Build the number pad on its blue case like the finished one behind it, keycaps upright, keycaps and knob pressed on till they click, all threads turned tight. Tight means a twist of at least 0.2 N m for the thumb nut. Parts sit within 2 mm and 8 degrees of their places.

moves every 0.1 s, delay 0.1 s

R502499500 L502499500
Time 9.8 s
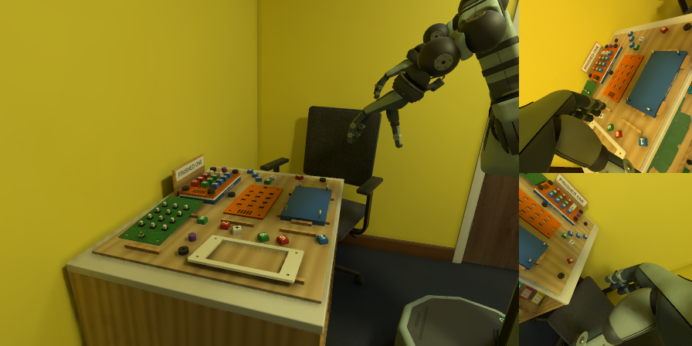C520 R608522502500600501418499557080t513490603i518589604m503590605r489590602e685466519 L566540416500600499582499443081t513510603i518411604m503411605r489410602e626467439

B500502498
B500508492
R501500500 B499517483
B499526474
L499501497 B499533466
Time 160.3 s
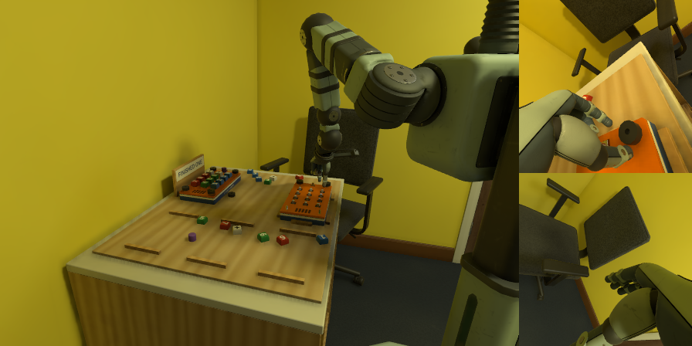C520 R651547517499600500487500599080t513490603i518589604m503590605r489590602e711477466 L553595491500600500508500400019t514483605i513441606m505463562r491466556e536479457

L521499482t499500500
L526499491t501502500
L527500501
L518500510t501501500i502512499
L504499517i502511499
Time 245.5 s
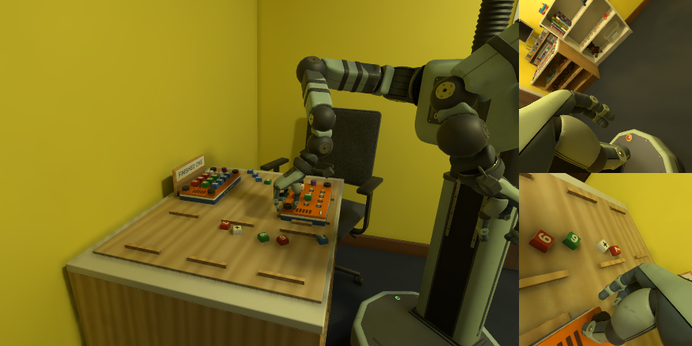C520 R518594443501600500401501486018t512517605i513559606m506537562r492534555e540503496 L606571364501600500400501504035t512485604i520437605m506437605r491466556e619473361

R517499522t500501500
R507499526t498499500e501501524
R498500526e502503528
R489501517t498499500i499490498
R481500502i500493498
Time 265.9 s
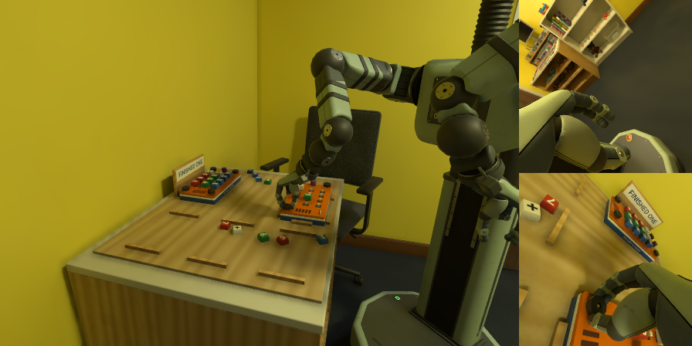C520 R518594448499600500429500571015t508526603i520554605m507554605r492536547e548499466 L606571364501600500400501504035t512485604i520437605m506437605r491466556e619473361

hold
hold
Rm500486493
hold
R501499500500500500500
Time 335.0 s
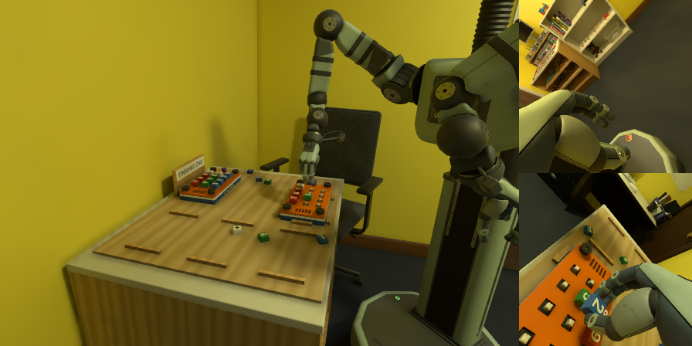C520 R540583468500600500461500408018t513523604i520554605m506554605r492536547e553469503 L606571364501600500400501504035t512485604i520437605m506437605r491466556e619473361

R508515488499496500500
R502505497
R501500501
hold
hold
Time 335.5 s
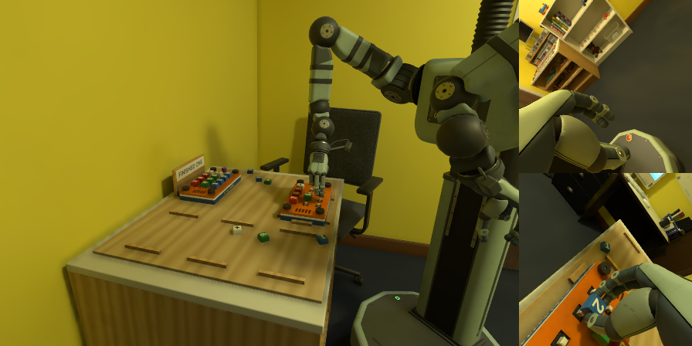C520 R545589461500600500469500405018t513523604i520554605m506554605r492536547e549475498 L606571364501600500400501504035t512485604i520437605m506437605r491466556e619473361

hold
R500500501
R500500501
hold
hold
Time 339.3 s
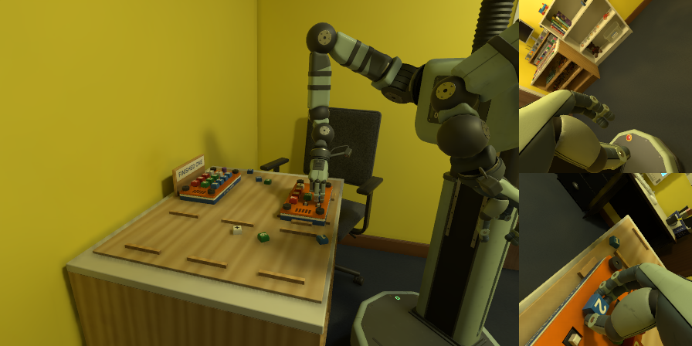C520 R545595462500600504470503405019t512522604i520554605m505553605r492536547e547480495 L606571364501600500400501504035t512485604i520437605m506437605r491466556e619473361

R501499501i500501500
R501498501t500500499i500501500m500501500
R501496500t500498500i500503500m500503500
R501494500t500494500i500507500m500507500r500499502
R501492500t500496500r500499504
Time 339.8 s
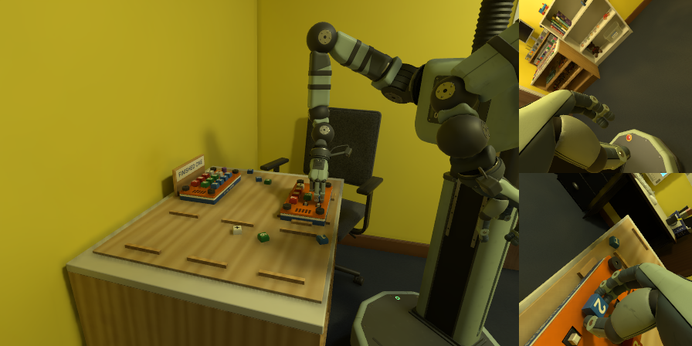C520 R545594462500600504470504405024t512520604i520557605m505556605r492536547e547479495 L606571364501600500400501504035t512485604i520437605m506437605r491466556e619473361

R501490500i500503500m500504500r500499504
R501485500r500499505
R499483499500501500500r500499504
R490490490500504500500r500499503
R479499480500508500500t500501500r500500502
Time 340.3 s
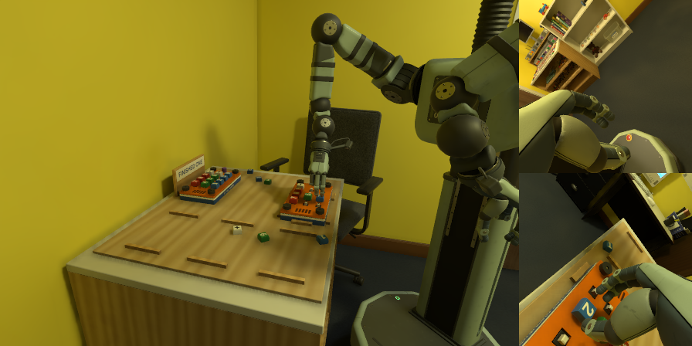C520 R545587461500600503470503405033t512516604i520562605m505562605r492534553e551472496 L606571364501600500400501504035t512485604i520437605m506437605r491466556e619473361

R469504471499513500500
R464505466499518500500
R463505464499522500500
R462505463499524501500
R461505463499525501500
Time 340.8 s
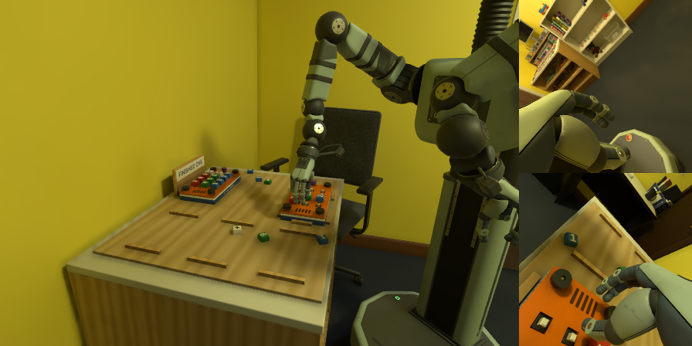C520 R528589446502600502446503416032t512517604i520562605m505562605r492534555e552474481 L606571364501600500400501504035t512485604i520437605m506437605r491466556e619473361

R461505463499526501500
R462505464499524501500
R463505465499521501500
R468504470499516501500
R475503477499511501500
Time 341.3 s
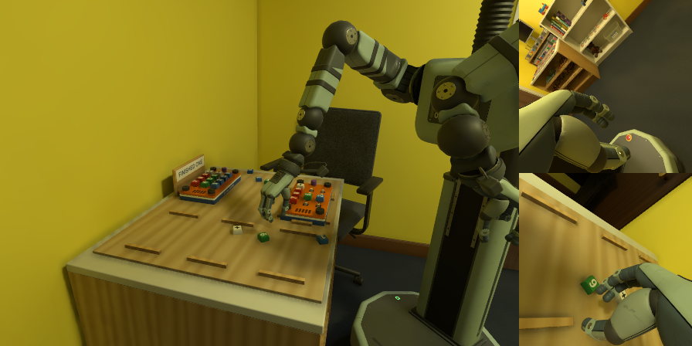C520 R507592426501600500415501447032t512517604i520562605m505562605r492534555e554484464 L606571363501600500400501504035t512485604i520437605m506437605r491466556e619473361

R487501488
R496500497500502500500
hold
hold
hold
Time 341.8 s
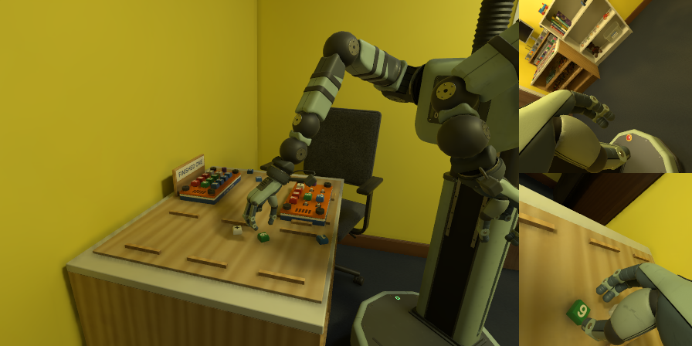C520 R500592419501600500410501457032t512517604i520562605m505562605r492534555e554489460 L606571364501600500400501504035t512485604i520437605m506437605r491466556e619473361

hold
R500506501
R500512501500500501500
R501514501
R500512500
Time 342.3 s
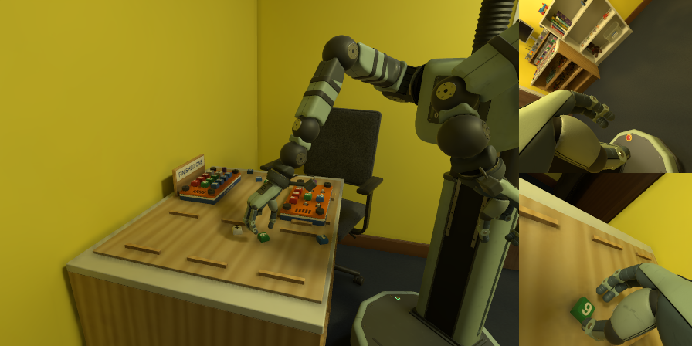C520 R499596419500600500410500456032t512517604i520562605m505562605r492534555e553492459 L606571364501600500400501504035t512485604i520437605m506437605r491466556e619473361

R501511500
R501509501
R501504501500500501500
R501501501
hold
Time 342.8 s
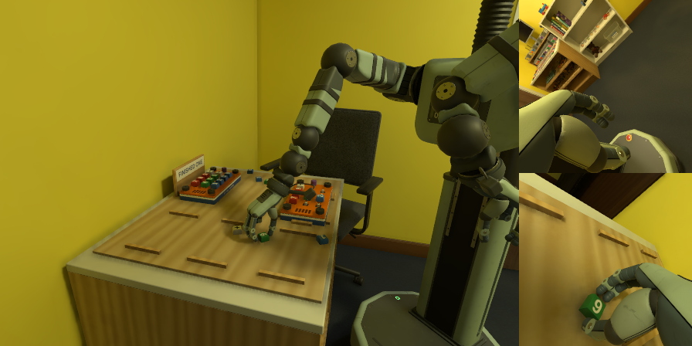C520 R499601419499600500410499456032t512517604i520562605m505562605r492534555e552496458 L606571364501600500400501504035t512485604i520437605m506437605r491466556e619473361

hold
Rt500501500i500499500m500498500
Rt500504500i500496500m500495500
hold
Rt500504500i500496500m500495500
Rt500503500i500496500m500495500
Rt500503500i500496500m500495500
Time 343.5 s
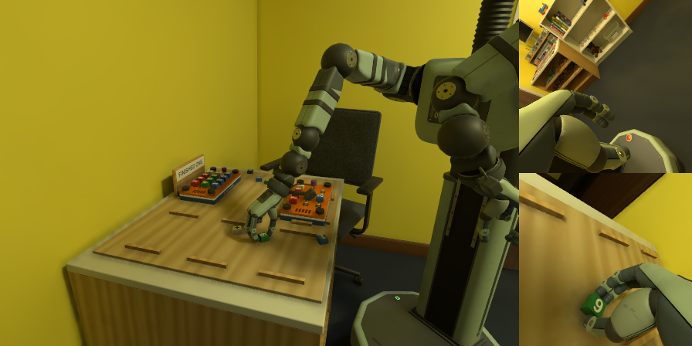C520 R499601419499600500410499456024t512521604i520558605m505557605r492534555e552496458 L606571364501600500400501504035t512485604i520437605m506437605r491466556e619473361

Rt500499500i500496500m501500500
Rt500501500i500501500m500499499
Rt501509498i499498499m500496498r500500499
R501497502500499500500t502517495i499494498m500492497r500500497
R505485506500495500500t502520494i499491498m500490497
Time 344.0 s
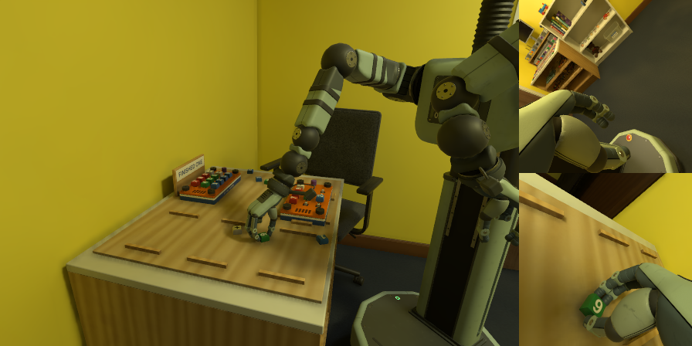C520 R499601419499600500410499456021t512521604i520556605m505555605r492534555e552496458 L606571364501600500400501504035t512485604i520437605m506437605r491466556e619473361

R509473513500488500500i499491497
R518473526500474500500i499490497m499490496r500500498
R527480538500461500500r500500498
R529486540499454499500i499491498r500500498
R527490537499452499500r500500498
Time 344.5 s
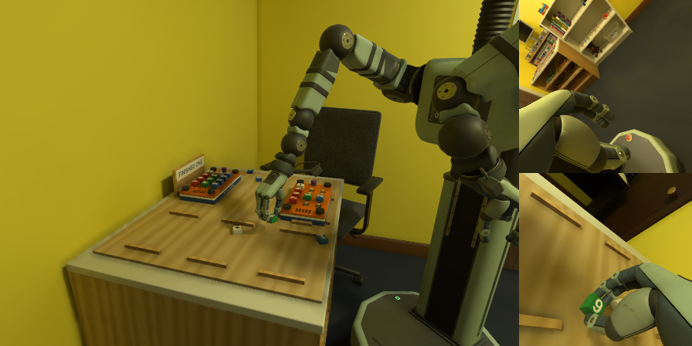C520 R507591430499600501432500427018t513523604i520554605m505554605r492534551e551483469 L607571363501600500400501504035t512485604i520437605m506437605r491466556e619473361

R525492535499451500500
R525493533499451500500r500500498
R525493532500451499500
R525493533500450499500
R525493534500450499500t501519494r500501499
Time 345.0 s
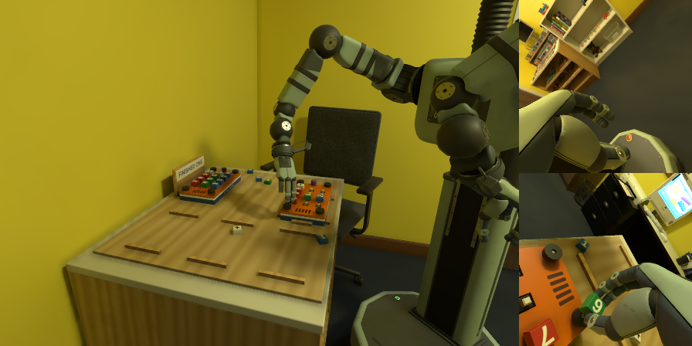C520 R520586448499600499515499401018t513523604i520554605m505554605r492534549e547483482 L606571364501600500400501504035t512485604i520437605m506437605r491466556e619473361

R526493536500451500500
R529494539500451500500
R531497540500453499500
R526508533501465499500r500501499
R518519523501477499500
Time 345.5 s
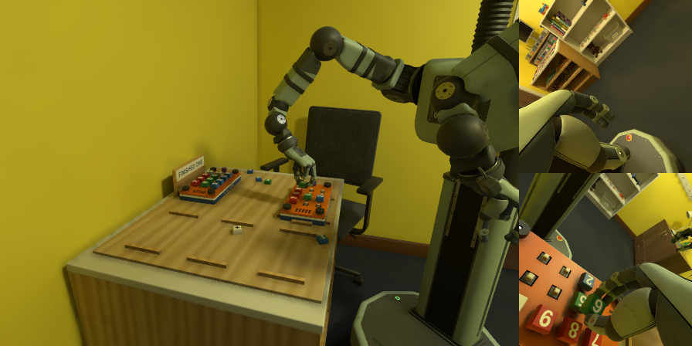C520 R534583468500600499587500450018t512523604i520554605m505554605r492535548e548484477 L606571364501600500400501504035t512485604i520437605m506437605r491466556e619473361

R510516512501488499500
R503506504500496500500
R501500501
hold
hold
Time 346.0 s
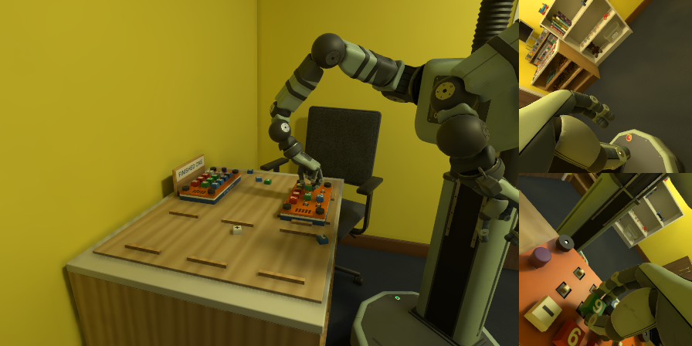C520 R539589474501600499595499470018t512523604i520554605m505554605r492536547e548489472 L606571364501600500400501504035t512485604i520437605m506437605r491466556e619473361

hold
R502501500501500501500
R503503500502500503500
R504504499503499504500
R503504498503499504500
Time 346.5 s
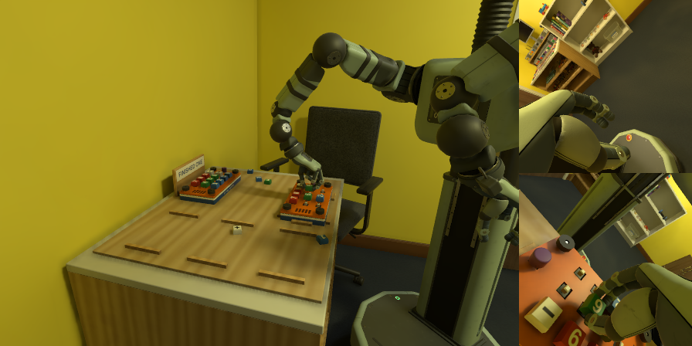C520 R539590474499600501595502470018t512523604i520554605m505554605r492536547e549489470 L606571364501600500400501504035t512485604i520437605m506437605r491466556e619473361

R502505499
R502505500
R501505500
R501504500500500501500
R501499500500500500500
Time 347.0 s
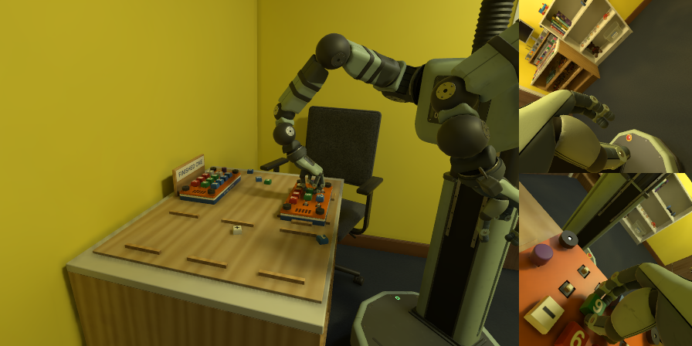C520 R539592473495600503595506471018t512523604i520554605m505554605r492536547e550490467 L606571364501600500400501504035t512485604i520437605m506437605r491466556e619473361

hold
hold
hold
hold
hold
R501506501501500501500
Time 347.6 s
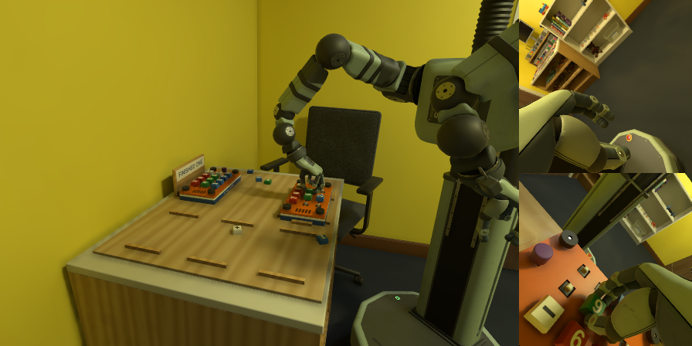C520 R539592473495600503595506471018t512523604i520554605m505554605r492536547e550490467 L606571364501600500400501504035t512485604i520437605m506437605r491466556e619473361

R501512501501501502500t503527489i498487495m500487495
R501511500t503529488m500487494
R501511501i498487495
Rt504530488m498487495
hold
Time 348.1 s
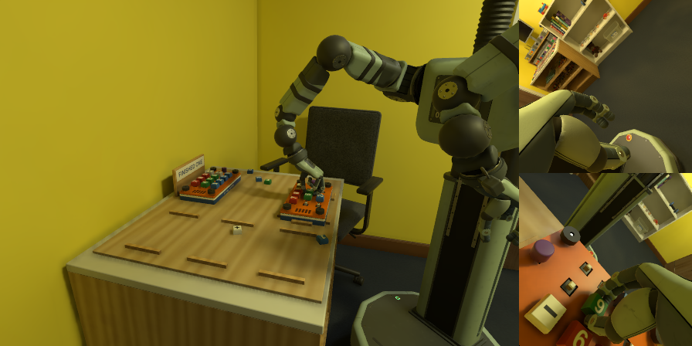C520 R540594473493600504595508470018t512522604i520552604m506552604r492536547e549491466 L607571363500600500400500504035t512485604i520437605m506437605r491466556e619473361

R500503502
R500498501
R500498501
Rm501486494
R501499501
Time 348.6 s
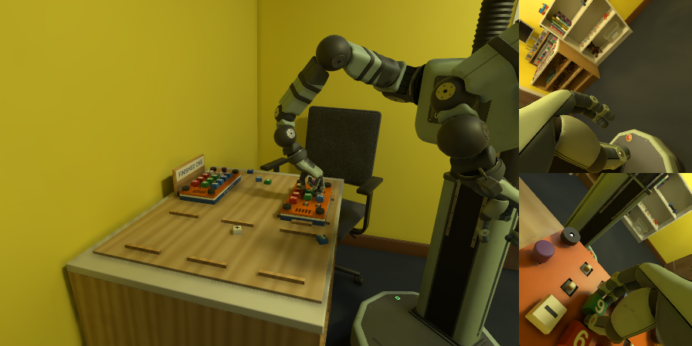C520 R539594473494600504595507470018t512522604i519553605m504553605r492536547e550491466 L606571364501600500400501504035t512485604i520437605m506437605r491466556e619473361

hold
Rt503523492i499490497m498489495
Rt501508498i500497499m499496499
Rt499500500i500501500m499500500
R501499500500500501500t500499500m500501500
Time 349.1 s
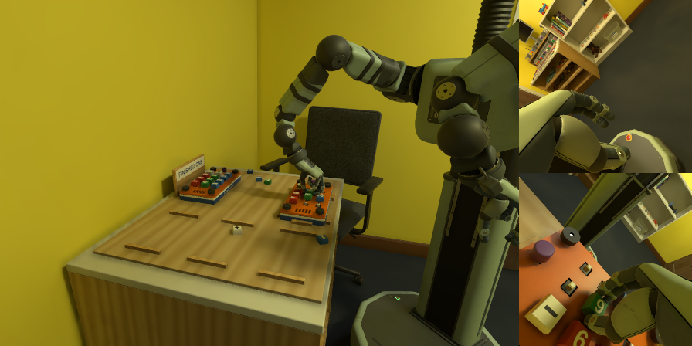C520 R539594473494600504595507470019t512522604i520553605m505553605r492536547e550491466 L606571364501600500400501504035t512485604i520437605m506437605r491466556e619473361

Ri500501500m500501500
Rt500500499i500501500m500501500
R501498500t500498500i500503500m501503500
R501496500t500495500i500507500m500507500r500499502
R501495501t501496500r500498505
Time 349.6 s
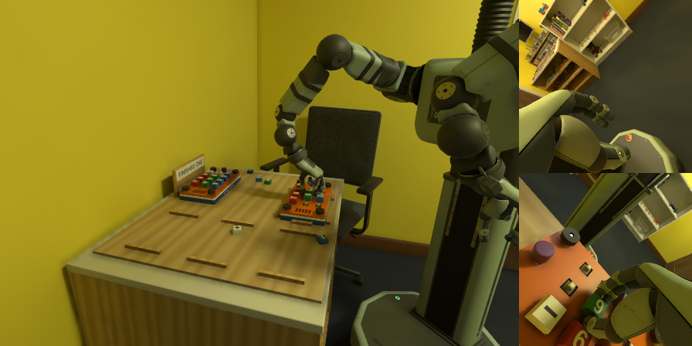C520 R539593473493600504595508470024t512519604i520556605m506556605r492536547e550490465 L606571364501600500400501504035t512485604i520437605m506437605r491466556e619473361

R501492501t501497500r500498506
R501489500r500499505
R501485500r500500504
R499484503500502500500t500501500
R491489513500509500500
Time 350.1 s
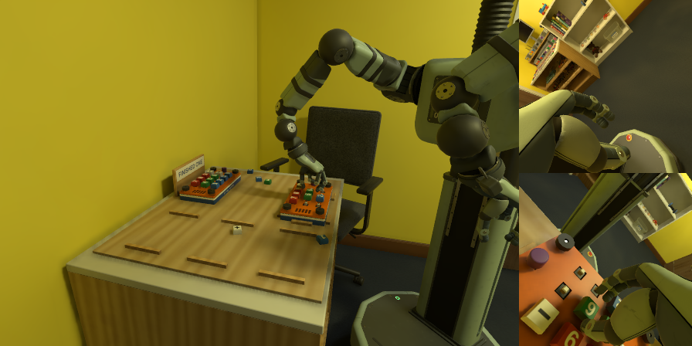C520 R540589473493600504595508470034t512516604i520562605m505562605r492534554e552486465 L606571364501600500400501504035t512485604i520437605m506437605r491466556e619473361

R482497525499518499500
R474501534499529499500
R470502540499539499500
R471501540498543500500
R473500538498544500500
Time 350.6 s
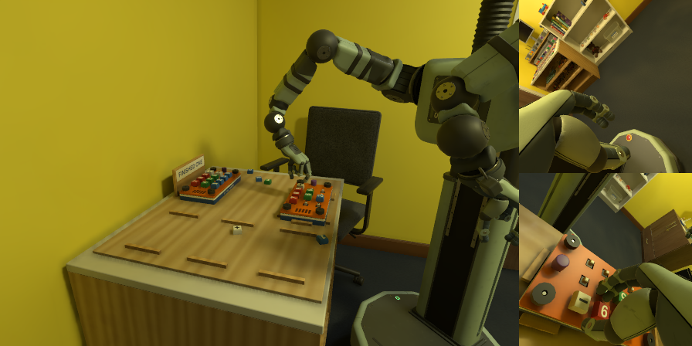C520 R529587487497600505574506433032t513517604i520562605m505562605r492534555e545486488 L606571364501600500400501504035t512485604i520437605m506437605r491466556e619473361

R473500537498545500500
R473501537498545501500
R472501539498544501500
R472502539498541501500
R476508534499532501500
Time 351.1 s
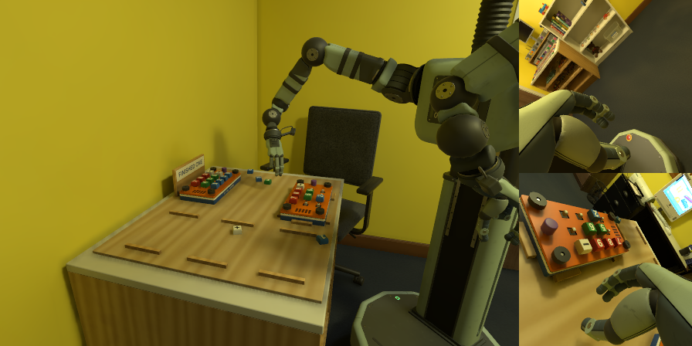C520 R514588508500600501500501400032t513517604i520562605m505562605r492534555e547488519 L606571364501600500400501504035t512485604i520437605m506437605r491466556e619473361

R483512525500520501500
R491508513500510501500
R497502503
hold
hold
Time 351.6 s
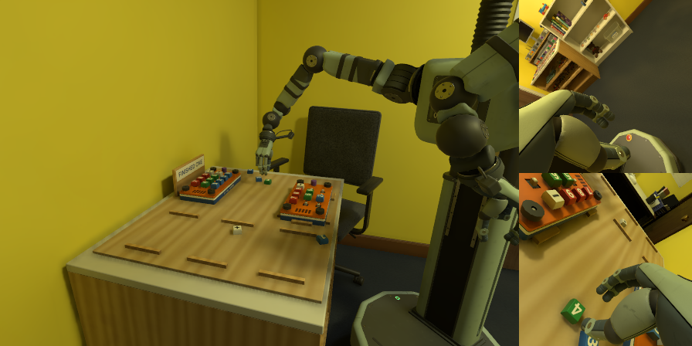C520 R505592519500600499466499406032t513517604i520562605m505562605r492534555e550493529 L606571364501600500400501504035t512485604i520437605m506437605r491466556e619473361

hold
R502499500
R503499499
hold
R502498499
hold
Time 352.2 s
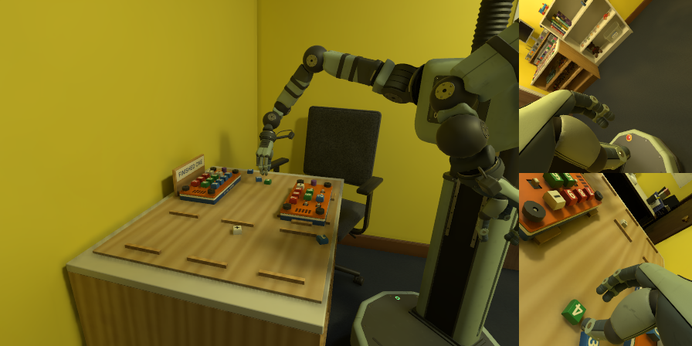C520 R505592519499600500466499406032t513517604i520562605m505562605r492534555e550493529 L606571364501600500400501504035t512485604i520437605m506437605r491466556e619473361

hold
hold
R503507500
R504514500
R503516500501499500500
R501514500
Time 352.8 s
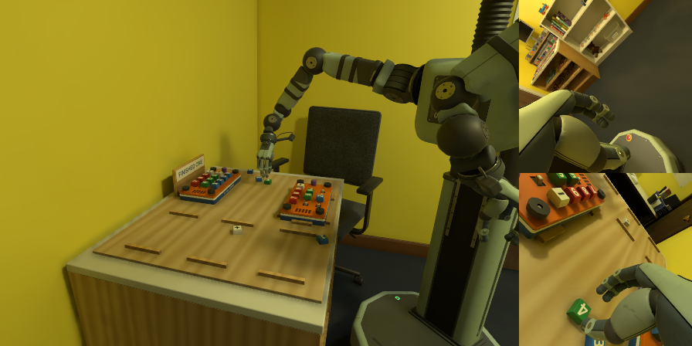C520 R506595519500600500466500406032t513517604i520562605m505562605r492534555e549495529 L606571364501600500400501504035t512485604i520437605m506437605r491466556e619473361

R502512500
R502510500
hold
hold
R501499499
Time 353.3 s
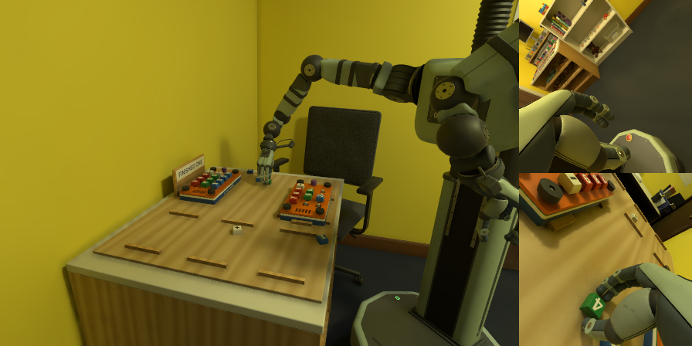C520 R506602519500600500467500405032t513517604i520562605m505562605r492534555e548500530 L606571364501600500400501504035t512485604i520437605m506437605r491466556e619473361

hold
Rt500502500m500499500
Rt500505500i500497500m500495500
R502499500500499500500
Rt500504500i500497500m500495500
R501499499500500500500t500504500i500497500m500495500
Rt500504500i500497500m500495500
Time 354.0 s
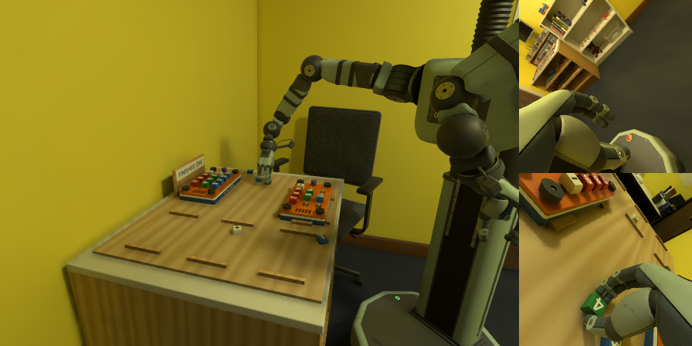C520 R506602519500600500468500405024t513521604i520559605m505557605r492534555e548501530 L606571364501600500400501504035t512485604i520437605m506437605r491466556e619473361

Rt500499500i500497501m500501500
Ri500497501m500501500
Ri500496500
Rt500504499i500498499m500498499
R502497499500499500500t501513497i499496498m500494498r500500499
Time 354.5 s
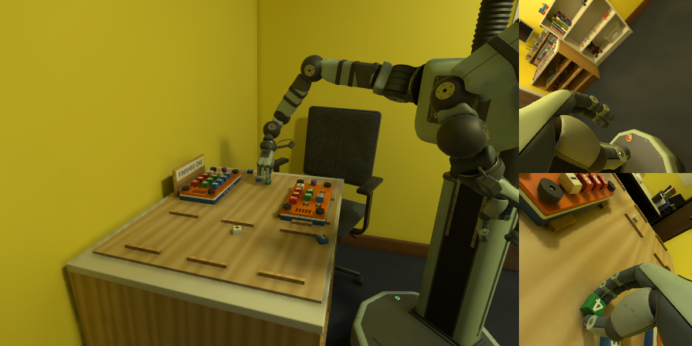C520 R506602519500600500468500405023t513520605i520555606m505556606r492534555e548501530 L606571364501600500400501504035t512485604i520437605m506437605r491466556e619473361

R505487492500496500500t502520495i499493498m499491497r500500497
R508477481500492500500t502521494i499491498m499491497
R514477467500482500500i499490497
R520482456500473500500i499489497m500490496r500500498
R522486449500465500500r500500498
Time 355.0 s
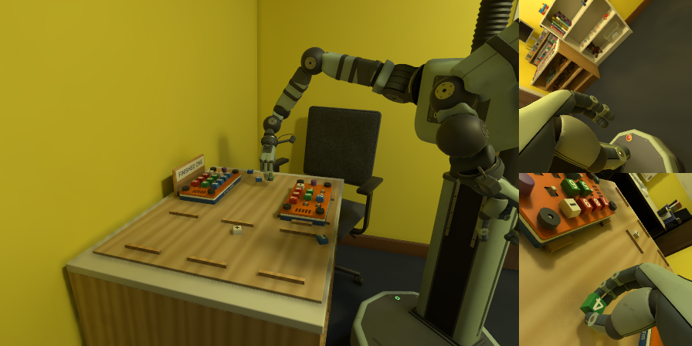C520 R509595511500600500482500402018t513524604i520555605m505555605r492534552e547494524 L606571364501600500400501504035t512485604i520437605m506437605r491466556e619473361

R522487448499460500500r500500498
R523488448499457499500
R524488448500455499500i498490497r500500498
R523487448500456500500
R524487447499458500500
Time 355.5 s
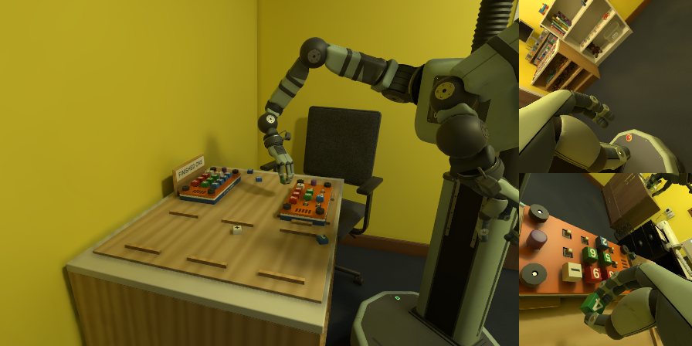C520 R521588484499600500554500416018t513524604i520555605m506555605r492534550e543489498 L606571364501600500400501504035t512485604i520437605m506437605r491466556e619473361

R524489448499462500500r500501499
R522493452500468500500
R517506464500478500500
R511517477499488499500r500501499
R505514490499495499500
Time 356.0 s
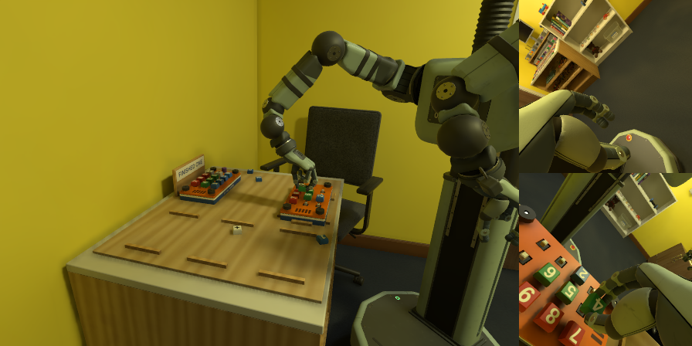C520 R532584458499600500594501465018t513524604i520555605m506555605r492535548e548489472 L606571363501600500400501504035t512485604i520437605m506437605r491466556e619473361

hold
R501500501500500501500
hold
hold
hold
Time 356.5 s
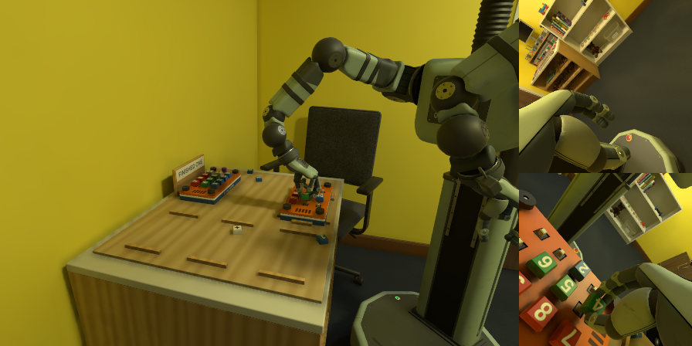C520 R533588455499600500595500470018t513524604i520555605m506555605r492536547e548492469 L606571364501600500400501504035t512485604i520437605m506437605r491466556e619473361

hold
R500499501
R500499502
hold
hold
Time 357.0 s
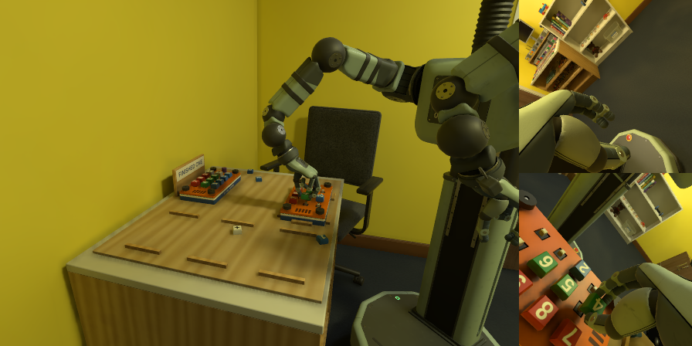C520 R532588456499600500595500469018t513524604i520555605m506555605r492536547e548492470 L606571364501600500400501504035t512485604i520437605m506437605r491466556e619473361

hold
R502501500
R503503500501500502500
R503505500502499503500
R503505501502499504500
R503505501502499503500
